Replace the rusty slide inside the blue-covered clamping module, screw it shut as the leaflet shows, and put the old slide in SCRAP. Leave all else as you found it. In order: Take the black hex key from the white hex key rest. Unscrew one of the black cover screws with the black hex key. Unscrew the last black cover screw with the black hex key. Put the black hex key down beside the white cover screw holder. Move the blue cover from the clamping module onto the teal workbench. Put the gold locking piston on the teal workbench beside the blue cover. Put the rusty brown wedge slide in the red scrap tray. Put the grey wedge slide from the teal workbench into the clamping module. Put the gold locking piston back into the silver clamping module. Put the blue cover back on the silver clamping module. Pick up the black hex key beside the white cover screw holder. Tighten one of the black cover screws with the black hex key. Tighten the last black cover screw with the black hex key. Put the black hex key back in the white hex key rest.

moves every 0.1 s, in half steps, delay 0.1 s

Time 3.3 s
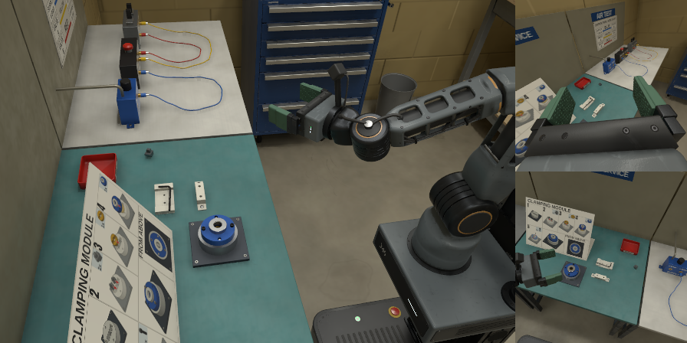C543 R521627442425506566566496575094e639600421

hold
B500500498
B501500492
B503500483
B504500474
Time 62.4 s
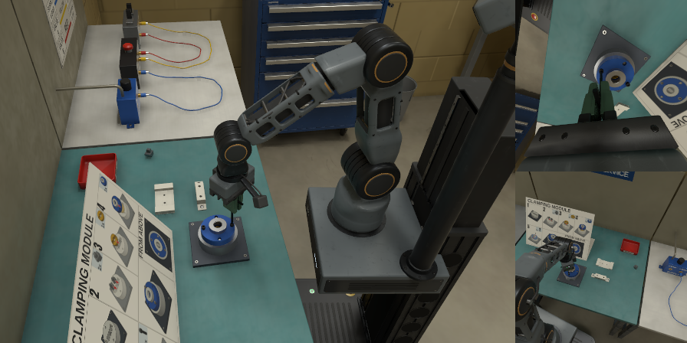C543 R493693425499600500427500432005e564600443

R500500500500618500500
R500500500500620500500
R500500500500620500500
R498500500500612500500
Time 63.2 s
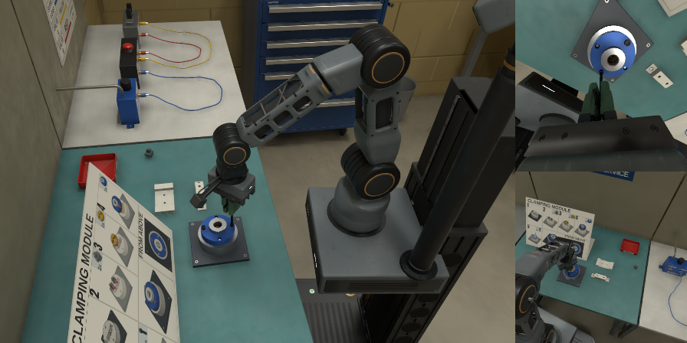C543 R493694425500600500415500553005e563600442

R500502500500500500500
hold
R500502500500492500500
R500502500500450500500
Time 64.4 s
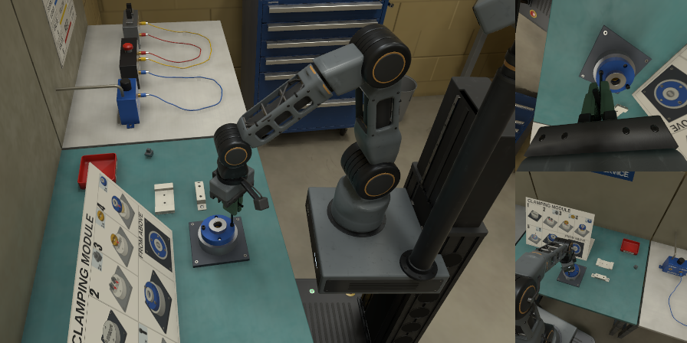C543 R493694425499600500446500416005e563600442

R500502502500378500500
R500502502500378500500
R500502500500380500500
R500502500500380500500
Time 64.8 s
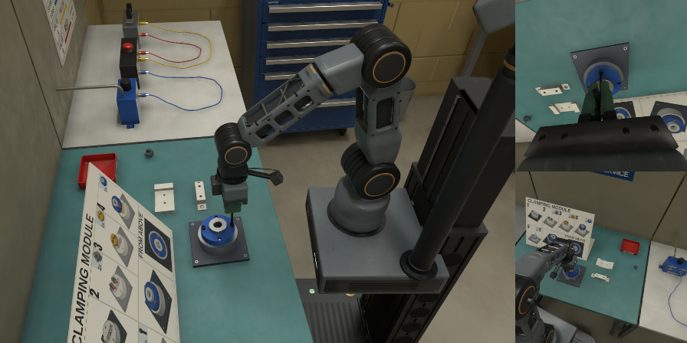C543 R493694425499600500532500405005e563600443

R500502500500380500500
R500502502500380500500
R500502502500380500500
R500502500500380500500
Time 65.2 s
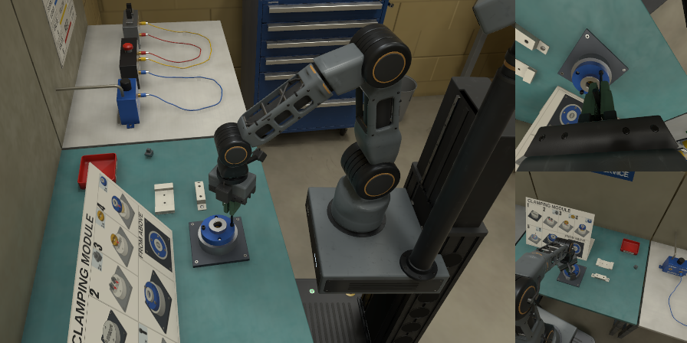C543 R493694426499600499593501464005e564600443

R498502500502380500500
R498502500502380500500
R498502500500380500500
R500502500500380500500
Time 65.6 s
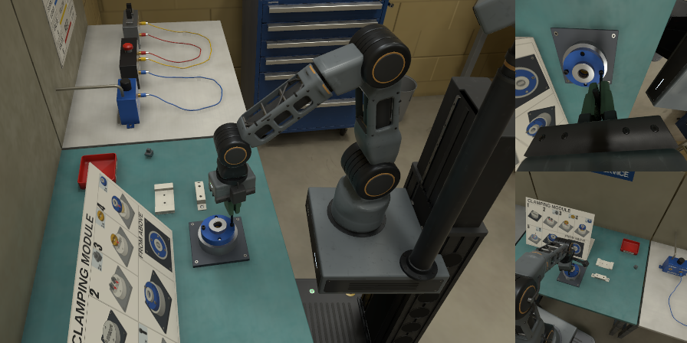C543 R493694425499600500587501549005e563600442

R500502500500378500500
R500502500500378500500
R498500500500388500500
R498494500500430500500
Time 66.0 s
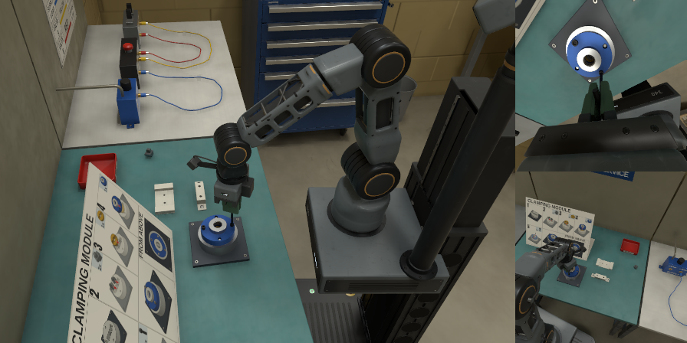C543 R493694425499600500518500598005e563600442

R498486500500480500500
R500486502500544502500
R500494502500594502500
R500500500500616500500
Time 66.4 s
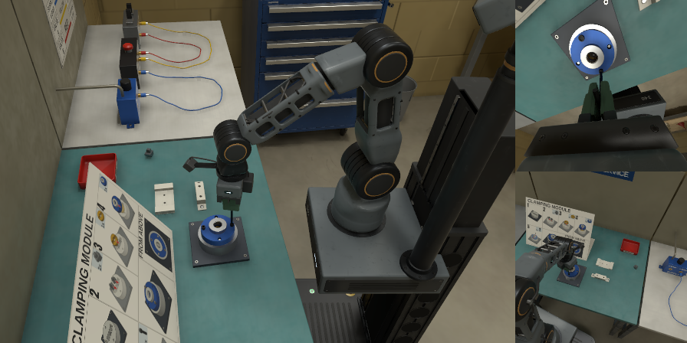C543 R493692426499600500521500598005e564600443

R500502500500618500500
R502500500500618500500
R502500500500618500500
R500500500500620500500
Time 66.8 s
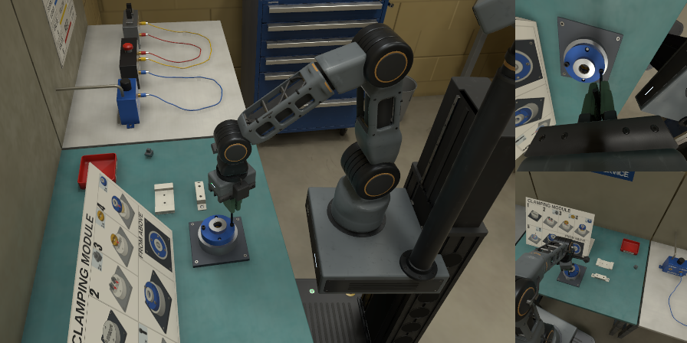C543 R493692426499600500588501547005e564600443

R500500500500620500500
R500500500500620500500
R500500500500620500500
R500500500500620500500
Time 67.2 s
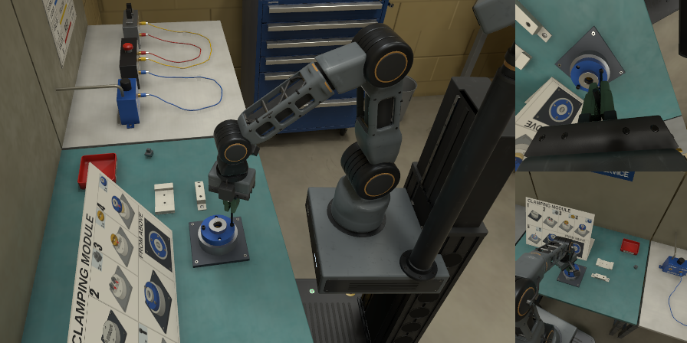C543 R493692426499600500592501461005e564600443

R502500500500618500500
R502500500500618500500
R500500500500620500500
R500500498500620500500
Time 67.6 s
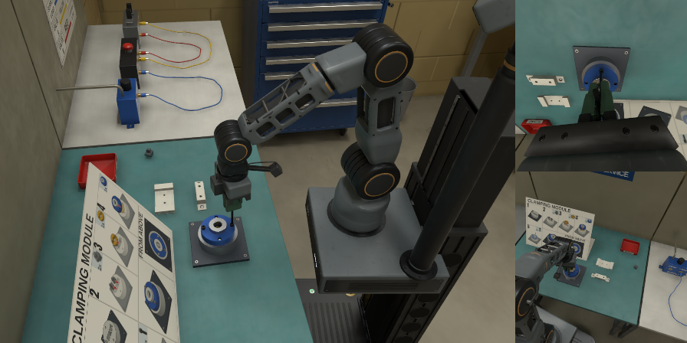C543 R493692425499600500529500404005e565600443

R500500498500620500500
R500500500500620500500
R498500500500618500500
R498500500500618500500
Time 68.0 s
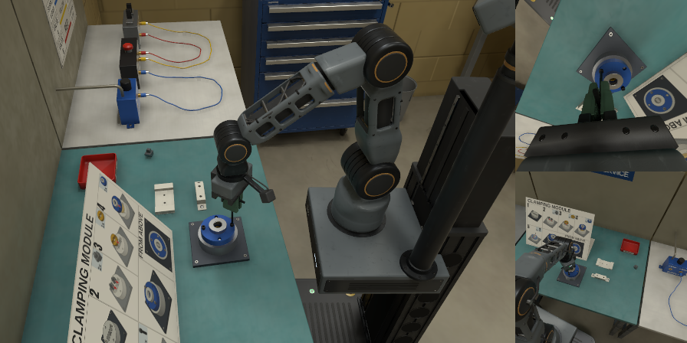C543 R493692425499600500444500417005e564600443

R500498500502620500500
R500498500502620500500
R500500500500620502500
R498500500500618502500
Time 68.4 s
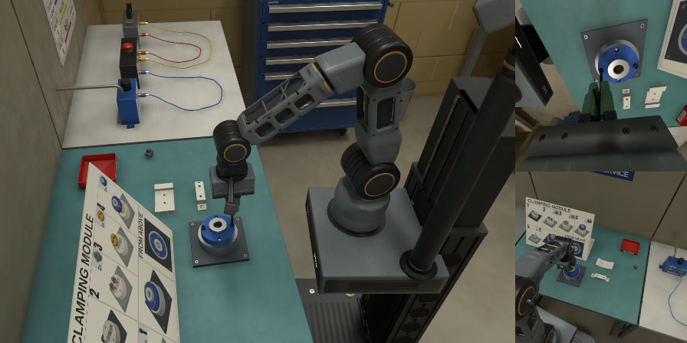C543 R493692425500600500400500491005e564600443

R500500500500612500500
R500508500500570500500
R500514500500526500500
R500512500
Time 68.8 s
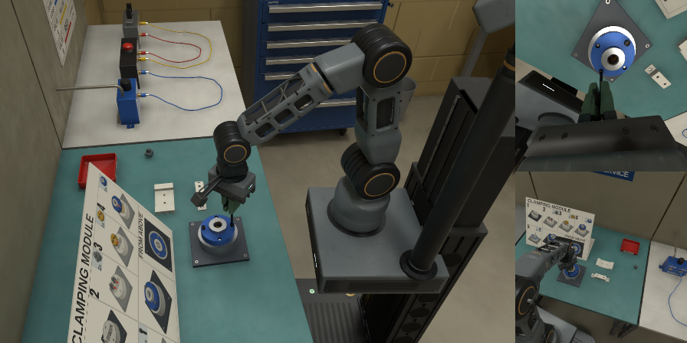C543 R493693425499600500415500552005e564600443

hold
hold
R500502500500452500500
R500502500500402500500
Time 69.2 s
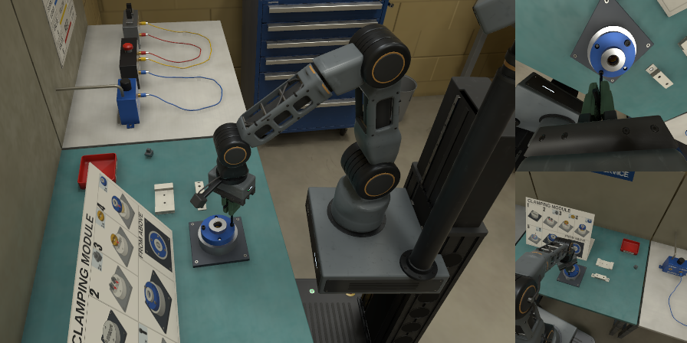C543 R493694425499600500413500550005e563600442

R500502500500380500500
R500502500500378500500
R500502500500380500500
R500502500500378500500
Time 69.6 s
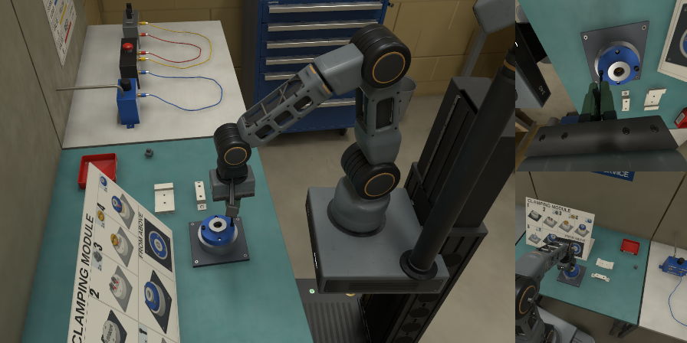C543 R493694425499600500406499467005e563600442

R500502500500378500500
R500502502500378500500
R500502502500378500500
R500502502500380500500
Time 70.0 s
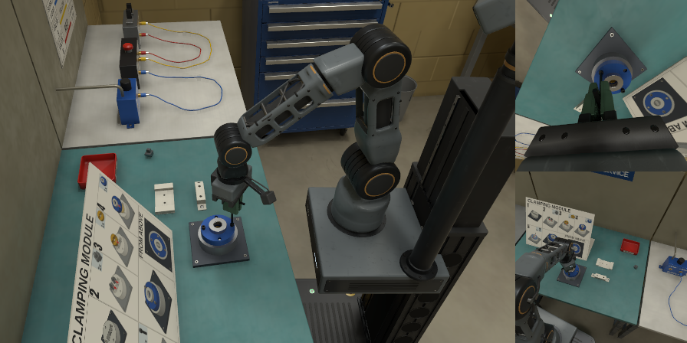C543 R493694425499600500466500406005e563600443

R500502502500380500500
R500502502500380500500
R500502500500378500500
R500502500502378500500
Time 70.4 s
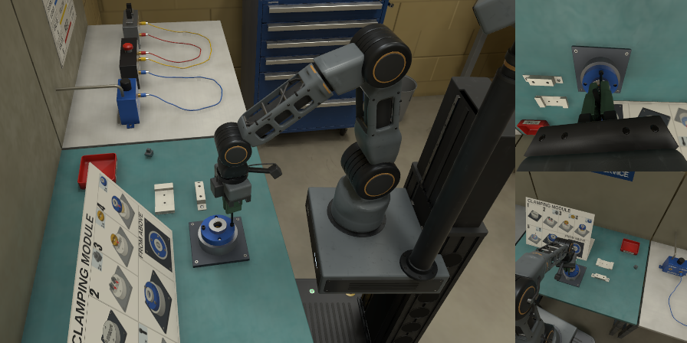C543 R493694425499600499551500414005e564600443

R500502500502378500500
R500502502500380500500
R500502502500380500500
R500502502500378500500
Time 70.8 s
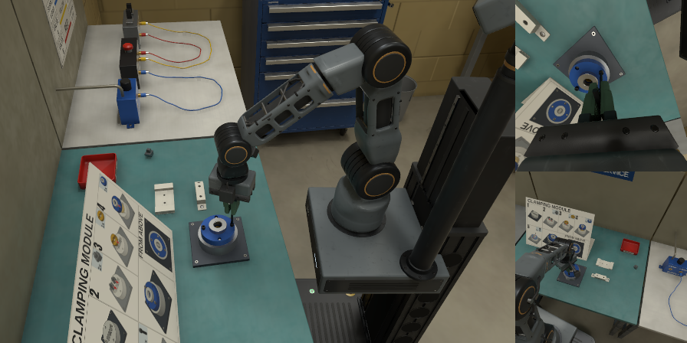C543 R493694426499600500599501485005e564600443

R498502500500378500500
R498502500500378500500
R500502500500380500500
R500502500500378500500
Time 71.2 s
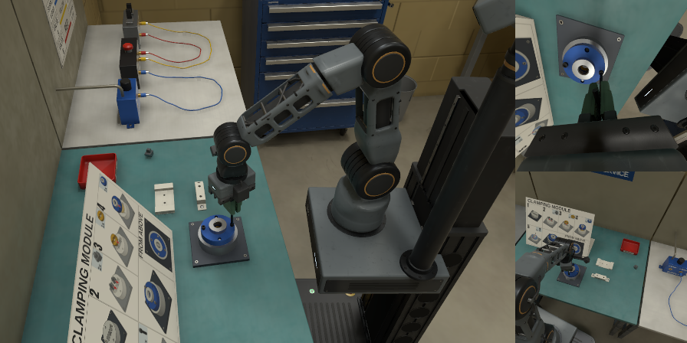C543 R493694425499600499574501567005e563600443

R500502500500378500500
R500500500500386500500
R500494500500428500500
R500486500500480500500
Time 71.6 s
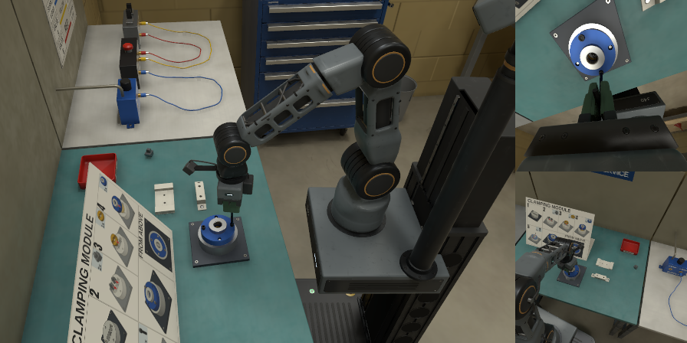C543 R493694425499600500501500600005e563600443

R500486500500544500500
R500494502500594500500
R500500502500616500500
R500500500502618500500
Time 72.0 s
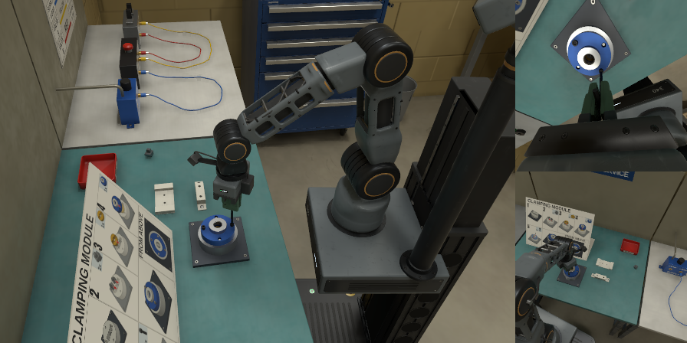C543 R493692426499600500541501591005e564600443

R500500500502620500500
R500500500500620500500
R500500500500618500500
R502500500500618500500
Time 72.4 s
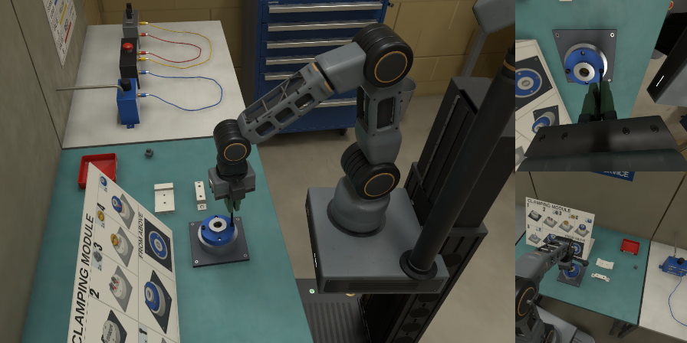C543 R493692426499600500597501526005e564600443

R500500500500618500500
R500500500500620500500
R500500500500620500500
R502500500500618500500
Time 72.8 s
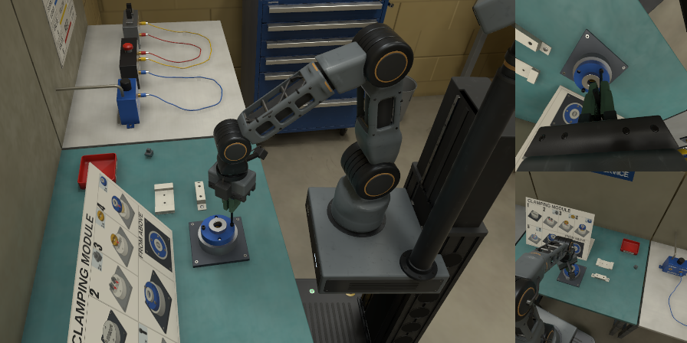C543 R493692426499600500581500442005e565600443

R502500500500618500500
R500500500502620500500
R498500498502620500500
R500500498500620500500
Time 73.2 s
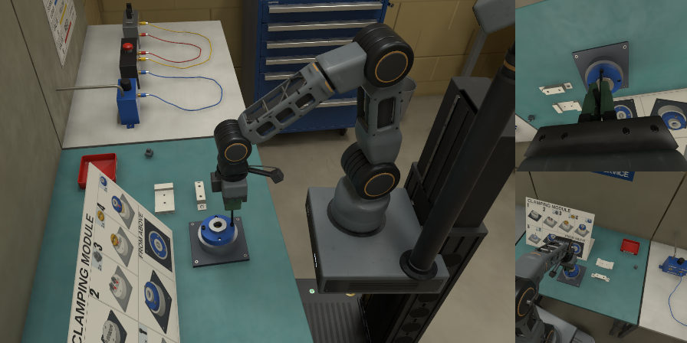C543 R493692426499600500507500400005e565600443

R500500500500620500500
R500500500500620500500
R498500500500618502500
R500500500500618502500
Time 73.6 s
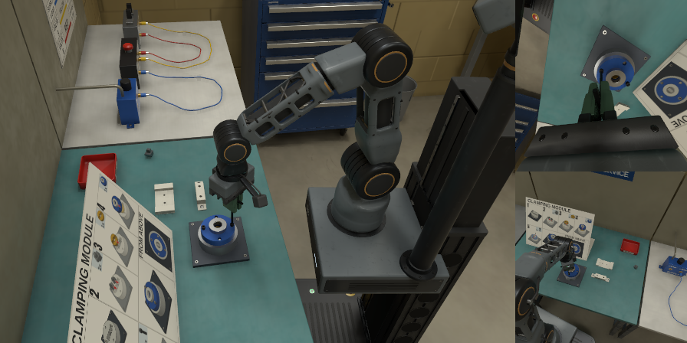C543 R493692425500600500427500432005e564600443

R500500500500618500500
R500500500500620500500
R498500500500620500500
R500500500500612500500
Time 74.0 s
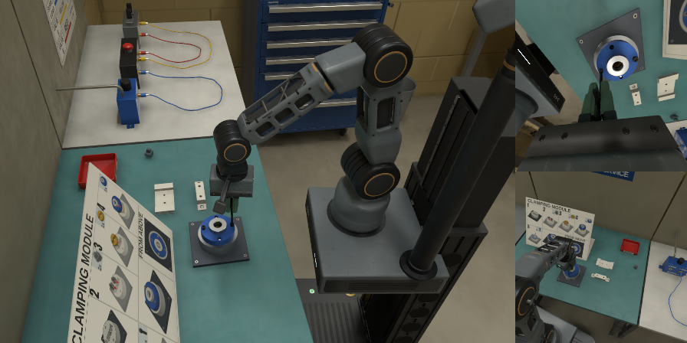C543 R493692425499600500401499513005e564600443

R500508500500570500500
R500514500
R500510500
R500504500500500500500
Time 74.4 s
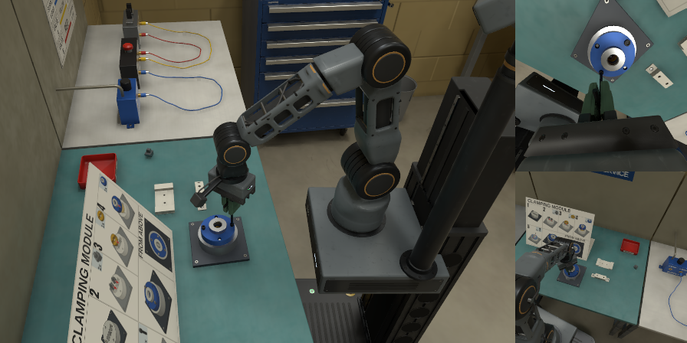C543 R493694425500600500415500553005e563600443

hold
hold
R500502500500450500500
R500502500500402500500
R500502500500382500500
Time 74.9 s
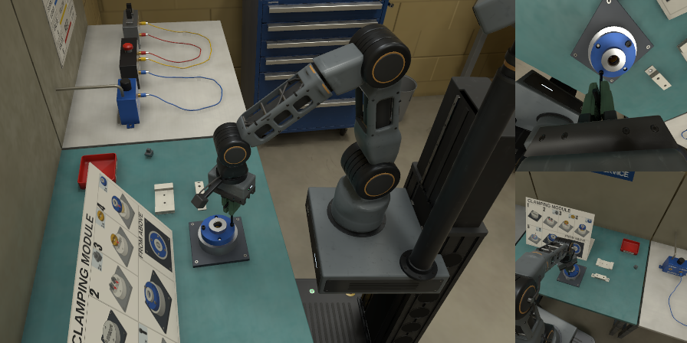C543 R493694425499600500409500541005e563600443

R500502500500380500500
R500502500500378500500
R500502500500378500500
R500502500500378500500
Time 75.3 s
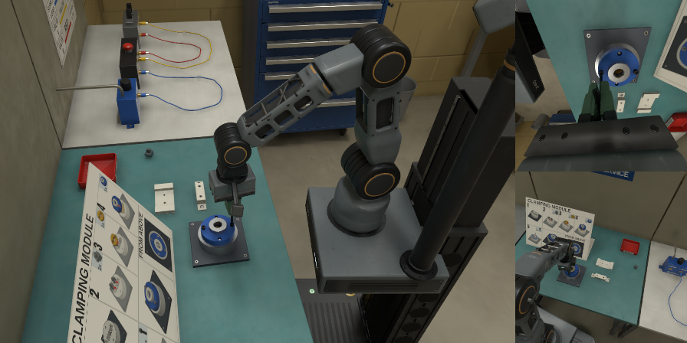C543 R493694425499600500410499457005e563600443

R500502500500378500500
R500502502500378500500
R500502502500378500500
R500502502500378500500
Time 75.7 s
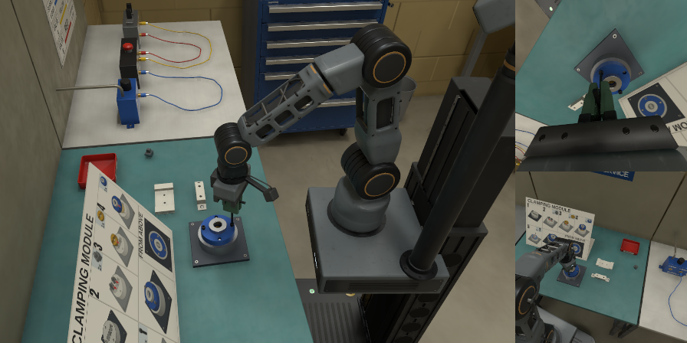C543 R493694425499600500476500403005e564600443

R500502502500378500500
R500502500500380500500
R500502500502380500500
R500502500502380500500
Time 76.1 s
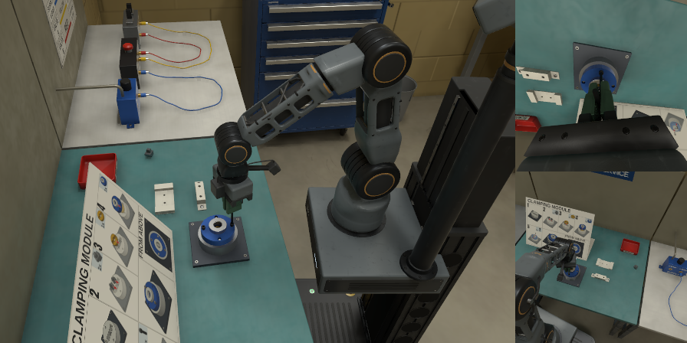C543 R493694425499600499561500420005e564600443

R500502502500378500500
R500502502500378498500
R500502502500380500500
R500502500500380500500
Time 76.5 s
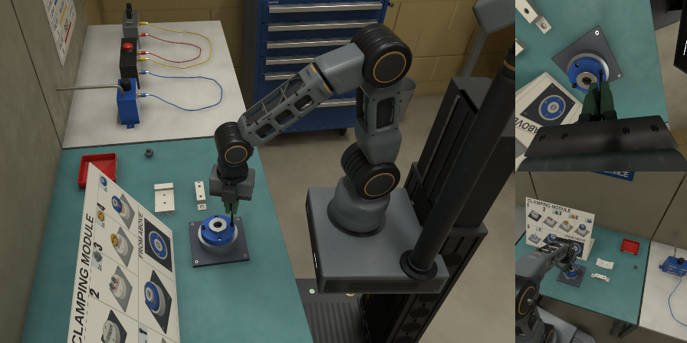C543 R493694426499600500600501497005e564600443

R500502500500380500500
R498502500500380500500
R500502500500380500500
R500502500500380500500
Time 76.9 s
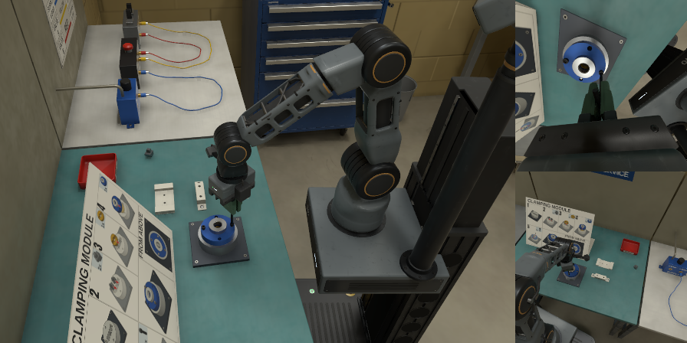C543 R493694425499600500566501575005e563600443

R500502500500388500500
R500502500500428500500
hold
hold
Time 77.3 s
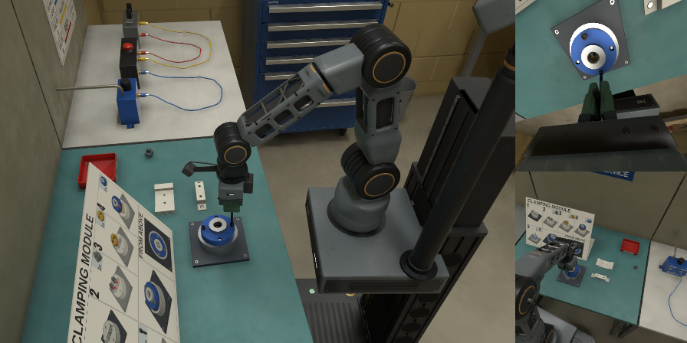C543 R493694425499600500498500600005e563600443

hold
R500490500
R495480508500504500500
R475478542500526500500
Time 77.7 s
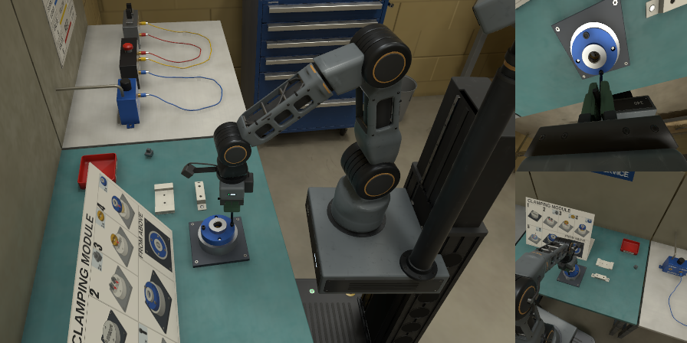C543 R493693425499600500496500600005e564600443

R452488583500550500500
R441506604500562500500
R440520608500564500500
R440530608502564500500
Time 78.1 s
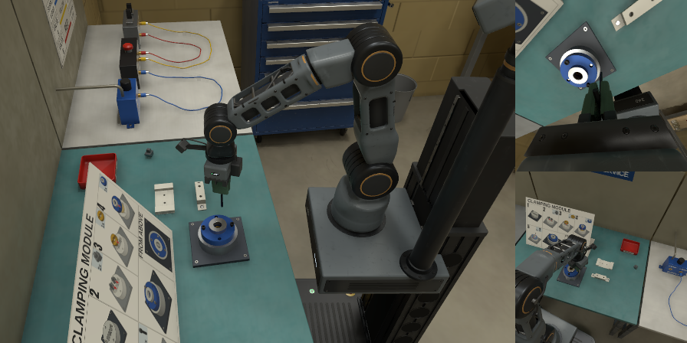C543 R485691440499600499526501596005e559601445

R441534606502562500500
R448534593502554500500
R459530573502542500500
R472522550502530502500
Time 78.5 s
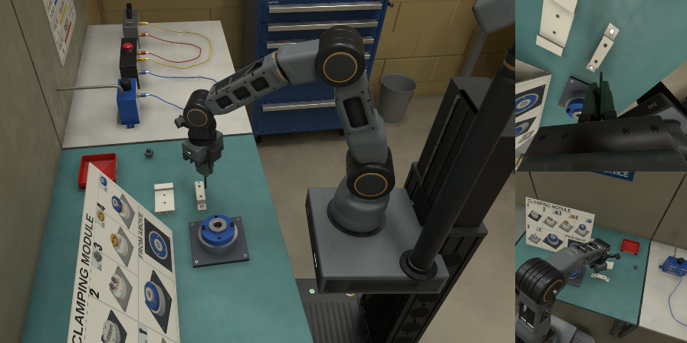C543 R473697462500600499565501576005e545606451

R482514531502520502500
R491508515500510500500
R496506506500504500500
hold
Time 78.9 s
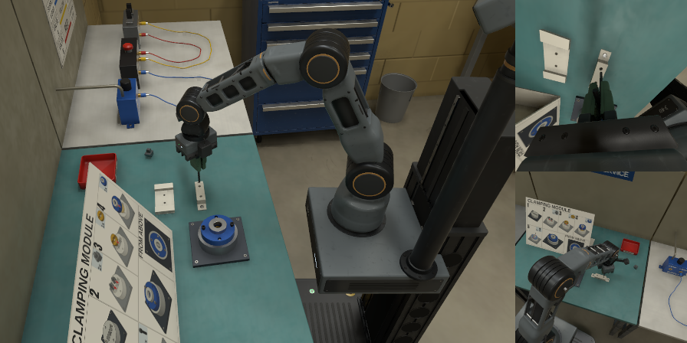C543 R468701470499600500576501564005e540609454

hold
R500500500
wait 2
R500508500
R500518498
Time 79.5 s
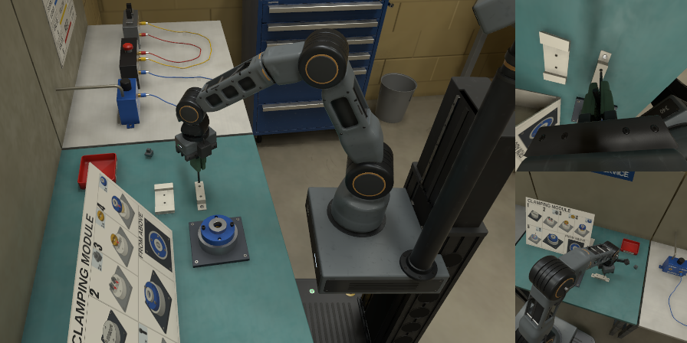C543 R468701470499600500577501564005e540609454

R500520498
R500518500
R500520500
R500524500
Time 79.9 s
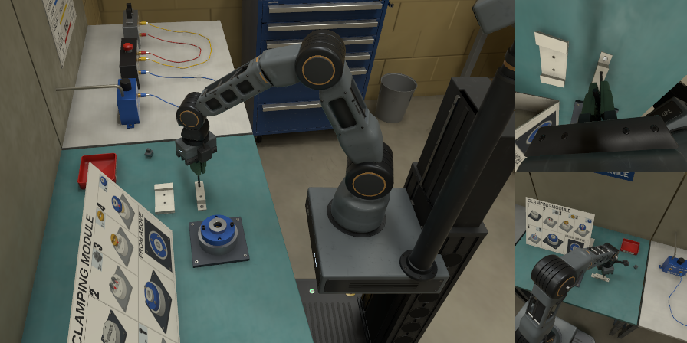C543 R468705470499600500577501564005e538610454

R500516500
hold
hold
R500502500500500500514
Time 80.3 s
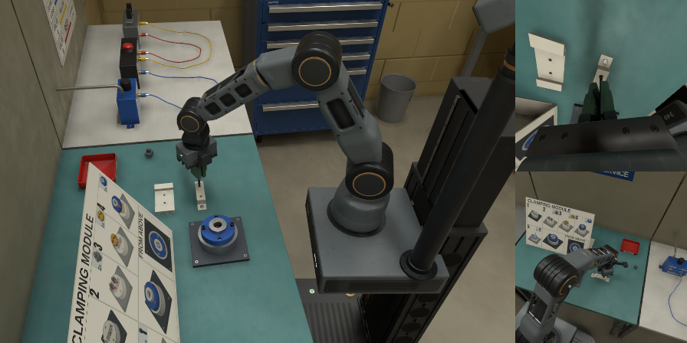C543 R468708470499600500577501564005e536611455

hold
hold
hold
R500500500
hold
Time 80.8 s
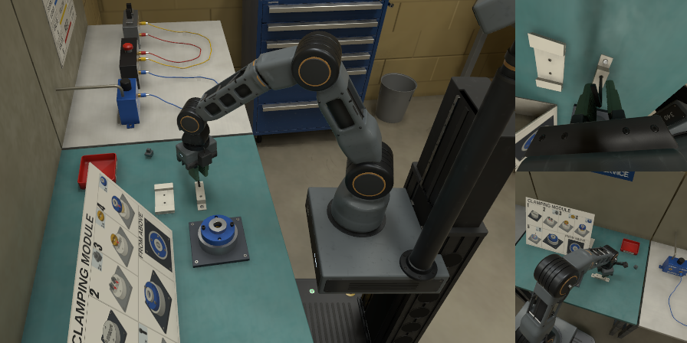C543 R468709470499600500577501564019e536611455

hold
hold
R500460500
R500424494502498502540
R513438457513492517540
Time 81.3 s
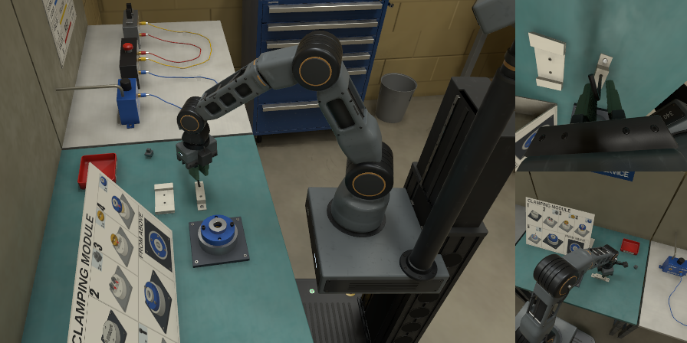C543 R468705470499600500577501564019e538610454

R524478417524484532540
R531500396529480538540
R533504394531480538540
R531506398532480536540
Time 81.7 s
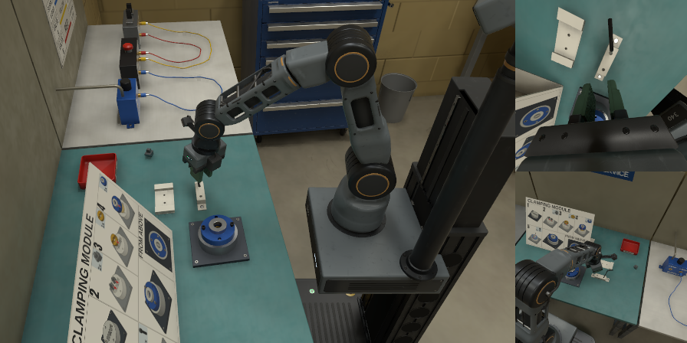C543 R472698455479597514570505572028e553603446

R529506402532482534500
R526506414530486530500
R521506429524488524500
R513508451517492517500
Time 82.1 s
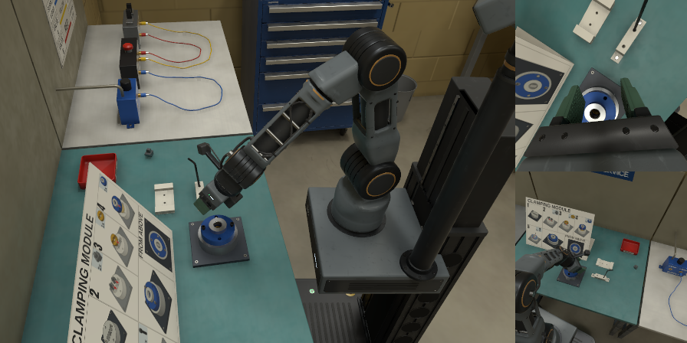C543 R479699434454583531559502581064e561601440

R508506468511496513500
R503504484506498506500
R503504492
R500502498500500500500
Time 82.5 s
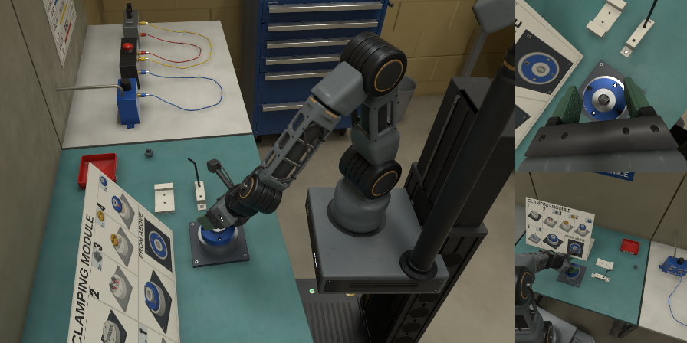C543 R481700426445575536555500584068e560602436

hold
hold
R500518500500500500489
R502532500
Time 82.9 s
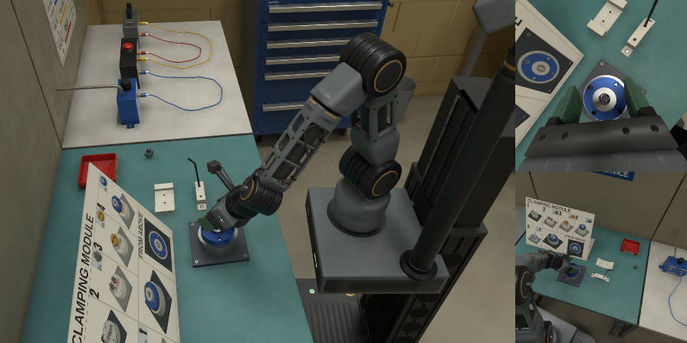C543 R481701426444575536555500584068e559602436

R502530500
R502516500
R500506500
R500502500
